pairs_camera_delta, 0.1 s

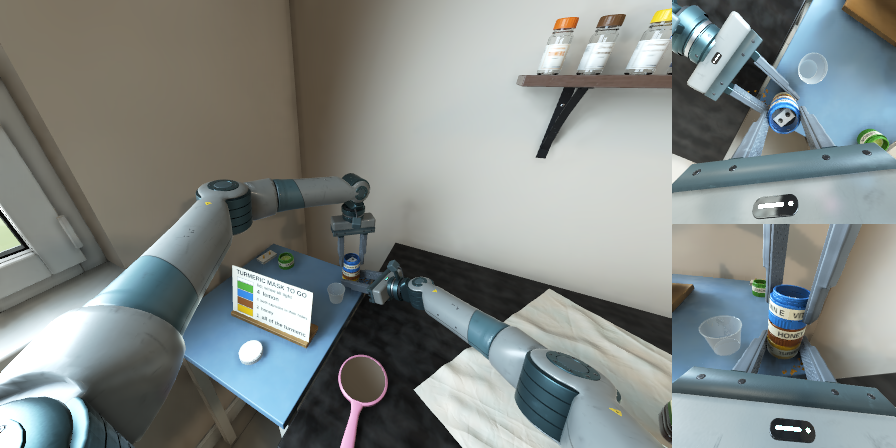R 52 185 868, -71 -1 70, 66 -38 65, 57. L 51 123 833, 0 86 51, -98 10 -17, 56. Base. Camera 618, 0 -86 -51

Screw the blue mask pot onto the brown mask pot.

R: position x=+0 y=+1 z=+0 rotation rx=-0.1 ry=+0.0 rz=+0.0 grip=-10 | L: position x=+1 y=+1 z=+1 rotation rx=-0.1 ry=+8.5 rz=+5.0 grip=-10 | base forward=+0 left=+0 turn_left=+0.0
